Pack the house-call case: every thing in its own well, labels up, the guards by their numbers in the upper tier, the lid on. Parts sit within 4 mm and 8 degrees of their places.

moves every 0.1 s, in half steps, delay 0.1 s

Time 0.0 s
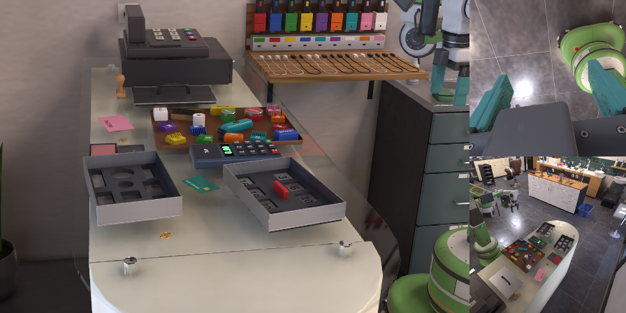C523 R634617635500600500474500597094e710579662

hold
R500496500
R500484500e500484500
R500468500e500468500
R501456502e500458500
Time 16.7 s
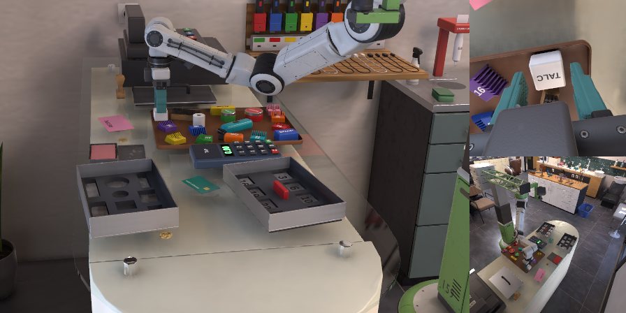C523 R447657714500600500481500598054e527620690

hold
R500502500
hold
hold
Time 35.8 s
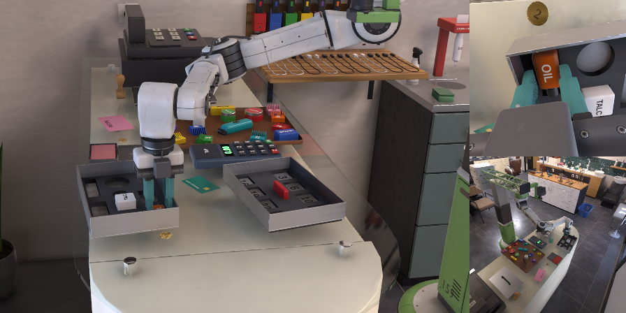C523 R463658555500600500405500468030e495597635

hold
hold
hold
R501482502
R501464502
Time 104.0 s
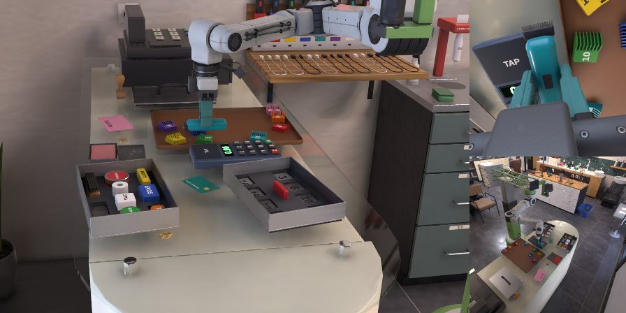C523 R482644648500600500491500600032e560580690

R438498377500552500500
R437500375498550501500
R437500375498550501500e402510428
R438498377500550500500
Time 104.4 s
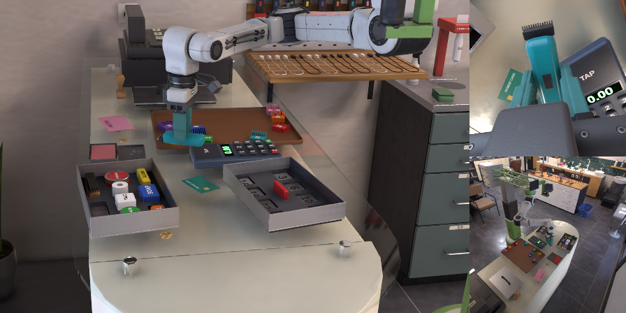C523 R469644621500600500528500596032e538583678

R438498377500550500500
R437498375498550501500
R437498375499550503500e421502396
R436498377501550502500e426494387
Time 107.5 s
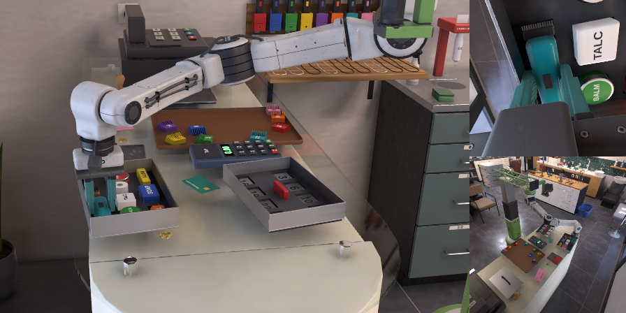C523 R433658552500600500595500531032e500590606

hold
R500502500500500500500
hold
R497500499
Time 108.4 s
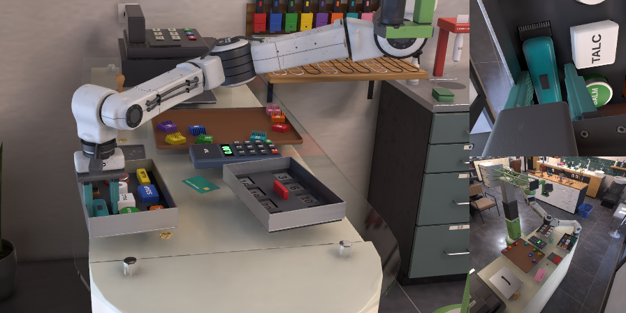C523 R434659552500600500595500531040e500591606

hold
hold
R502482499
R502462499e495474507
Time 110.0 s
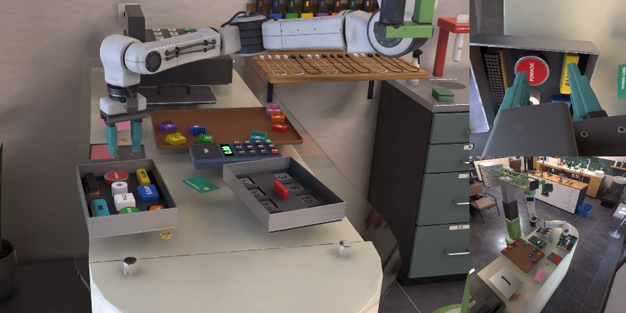C523 R439645603499600500583501556048e510584648

R512500604499486498500e538498553
R508500565500492500500e523492533
R504498530502496499500e508496512
Re501498502
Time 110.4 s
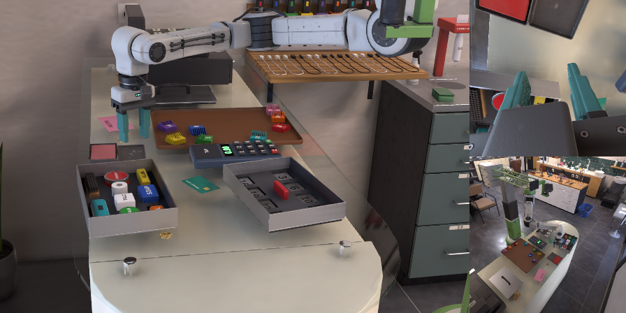C523 R441645623500600500578500563048e519584660

hold
R499500498500500500500
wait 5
R502500499
hold
hold
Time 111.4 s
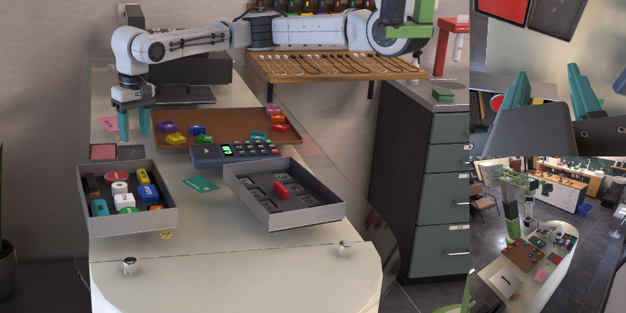C523 R441645623500600500577500563048e519584660

hold
B499498500
B495493500
B489486500
R501498502 B483479500
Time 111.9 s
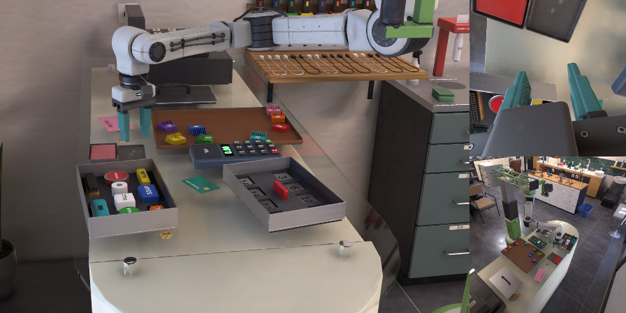C523 R442645624500600500577500563048e519584662

B479473500
B476468500
B473465500
B472464500
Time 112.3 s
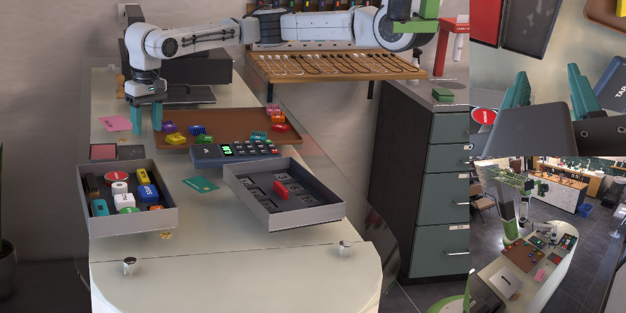C523 R448645637500600500577500563048e526584675

B472464500
B473465500
B476468500
B479473500
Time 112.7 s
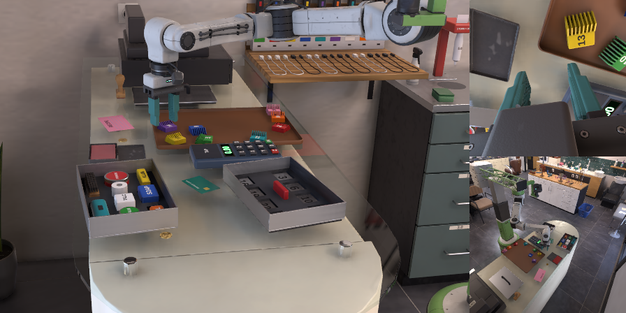C523 R457645655500600500577500563048e535584693

B483479500
B489485500
B495493500
hold
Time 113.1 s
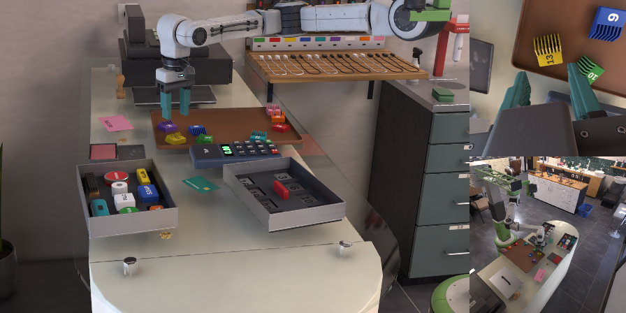C523 R463645666500600500577500563048e541584704

hold
hold
hold
E500510
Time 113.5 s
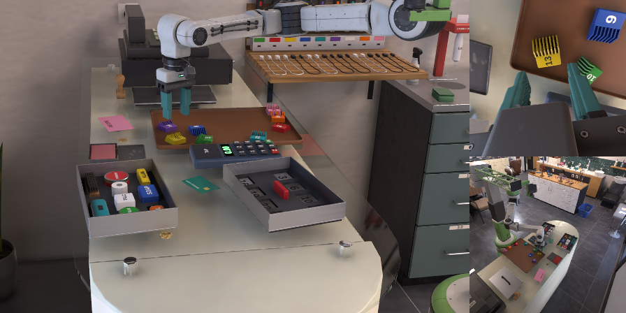C523 R463645667500600500577500563048e541584704

E501528
E502542
E502540
hold
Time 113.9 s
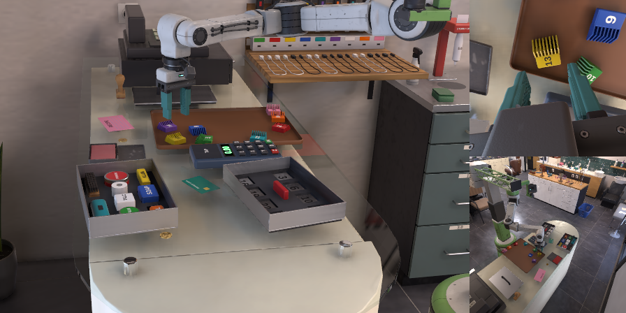C523 R463645667500600500577500563048e541584704

hold
hold
hold
hold
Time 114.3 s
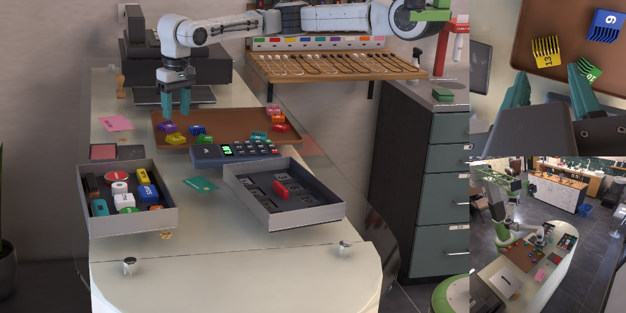C523 R463645667500600500577500563048e541584704

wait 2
R500510500
R502522499
R502538499
R500548500
R500554500
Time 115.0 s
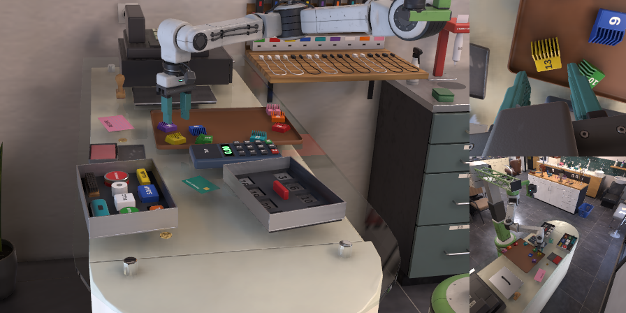C523 R463649667500600500577500563048e541586704

R500552500
R500540500e502516495
R500526500501500502488e502506499
hold
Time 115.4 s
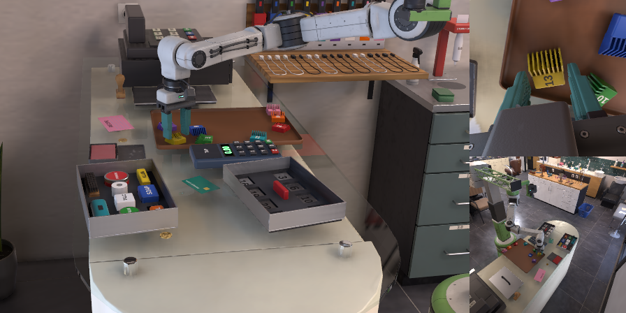C523 R463660666500600500577500563048e541592702

hold
hold
R500500500
hold
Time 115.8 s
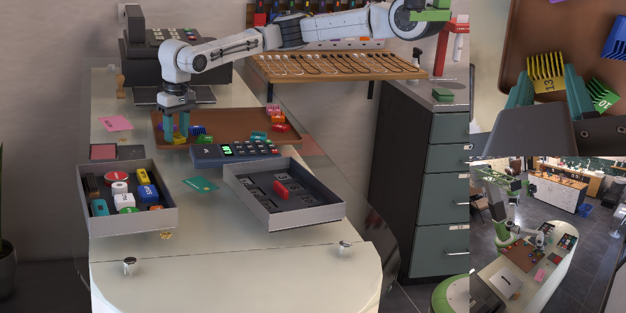C523 R463661667500600500577500563040e541592702

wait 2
R500482500
R503462496
R513442485500488500500
R529434468500472500500
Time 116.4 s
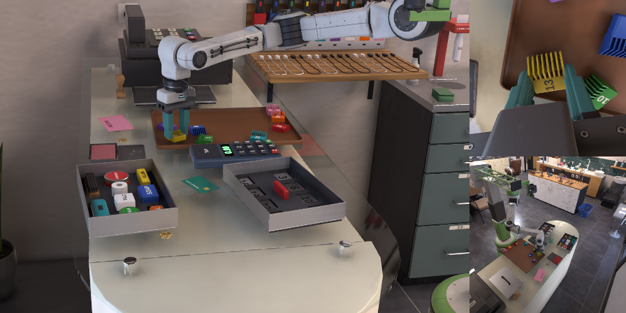C523 R463658666500600500577500563039e541591702

R557446434499446498500e506472517
R583468406499424498500e507480514
R594486392500414500500e503492505
R595496389499412498500e495500494
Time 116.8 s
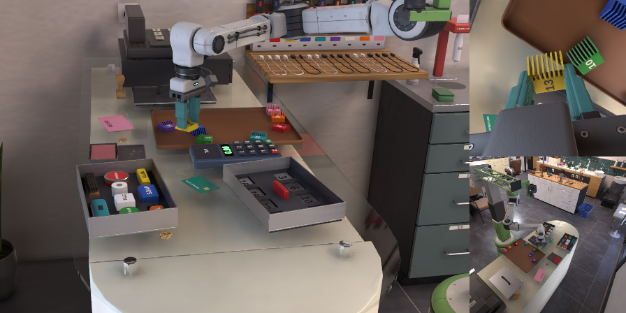C523 R474647654500600500550500587039e543585706

R595500389499410498500e485498483
R597500388499410498500e479498475
R597500388500410500500e471496463
R595502389500412500500e465498451
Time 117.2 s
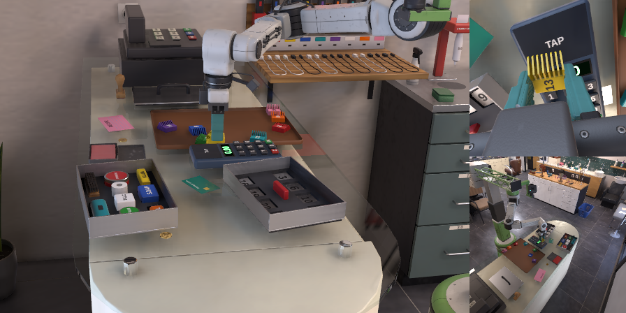C523 R494647630500600500487500599039e540585703

R593500390500412500500e459496440
R596500391499412498500e457498430
R595500389499412498500e454494420
R595500389500412500500
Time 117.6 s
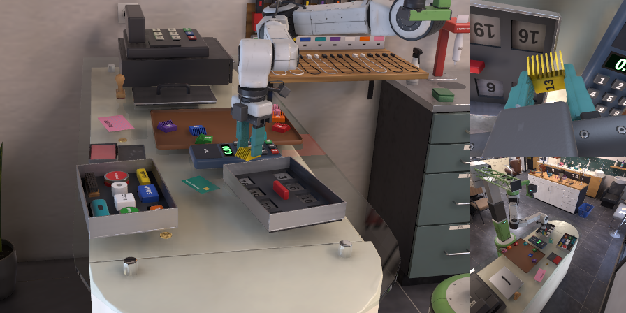C523 R514647607500600500429500571039e532584691

R596500391500412500500
R594498392500412500500
R593498390499412498500
R589500394499416498500e478494373
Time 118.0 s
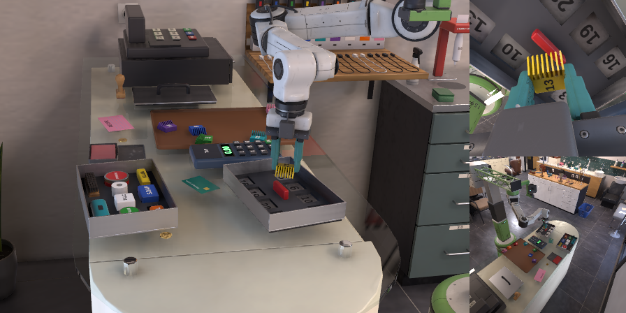C523 R534647584500600500401500513039e523583669

R569510422500436500500e489498401
R543520452500460500500e498506436
R520526477499482498500
R505526493498494501500
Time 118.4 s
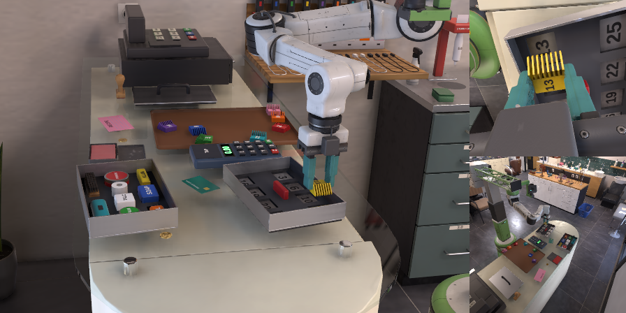C523 R549649567500600501406500466039e520583648

hold
R501504502
hold
hold
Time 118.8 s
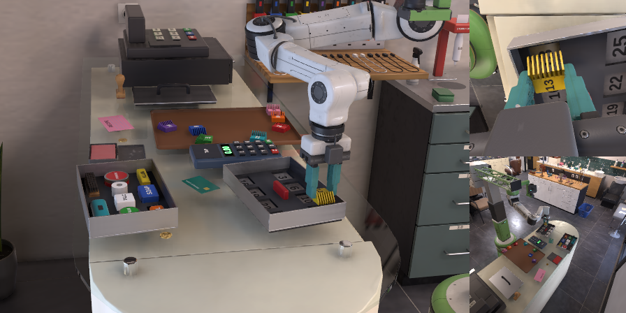C523 R550652566499600500407499463039e521586647

hold
R500510500
R500520500
R500530500
R500532500
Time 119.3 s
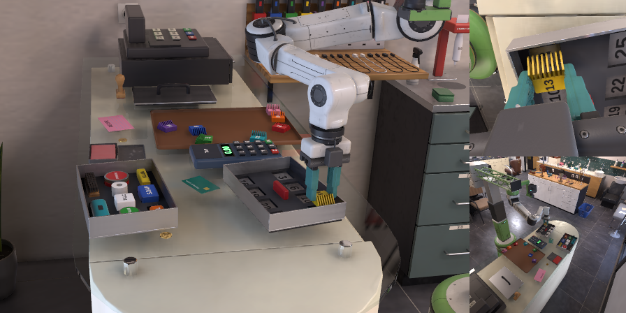C523 R550655566500600500407500463039e521587647

R502526499
R502516499499500498510
R500508500499500498507
R498502501500500500500
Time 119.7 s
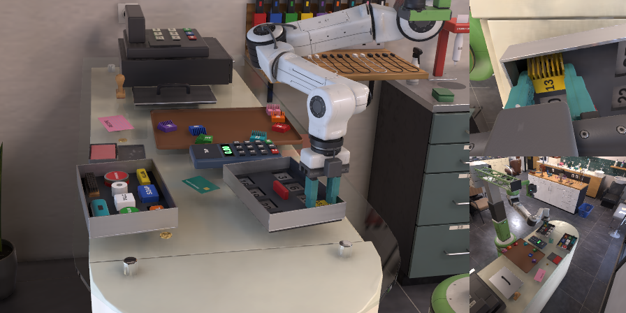C523 R550660566500600500407500464039e522591647

hold
hold
hold
hold
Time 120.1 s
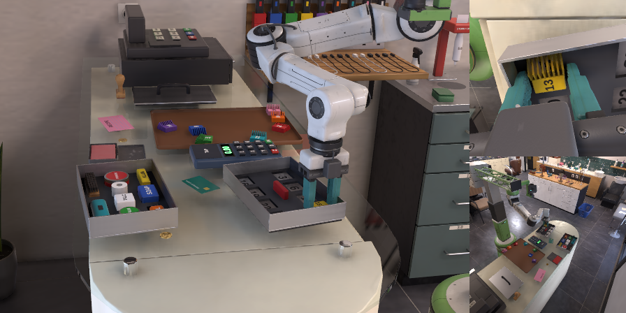C523 R550660566500600500407500464046e522591647

hold
R502482499
R502464499
R500448500
R497444504502502499508e492462502
